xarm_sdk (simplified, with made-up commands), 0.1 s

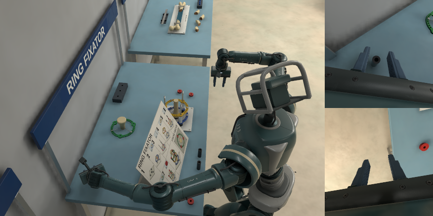R 420 -363 143, 0 0 -100, 87 49 0, 42. L 654 495 83, 70 -30 -65, -40 -92 0, 39. Base. Camera -119 904 1245, 44 -57 -69, -81 -59 -3
right.set_servo_cartesian([419.9, -363.0, 143.2, 179.9, 0.1, 119.5])
right.set_gripper_position(322)
left.set_servo_cartesian([654.4, 494.6, 82.7, -179.8, -49.6, -23.9])
left.set_gripper_position(302)
base.move(0.0, 0.0, 0.0)

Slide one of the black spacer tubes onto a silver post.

right.set_servo_cartesian([420.0, -362.8, 143.2, 179.9, 0.1, 119.5])
left.set_servo_cartesian([655.8, 495.0, 53.7, -179.8, -49.6, -23.9])
left.set_gripper_position(233)
